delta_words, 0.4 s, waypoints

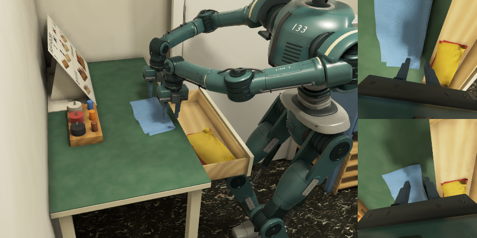R -67 759 1326, -5 100 -2, 95 6 30, 38. L -3 759 1165, -5 100 -1, 95 5 30, 36. Base. Camera 1583, 2 55 83, 100 -4 0

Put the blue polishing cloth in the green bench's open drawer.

R right 3 down 35 away 3 L left 1 down 35 tipaway 0 B500500500
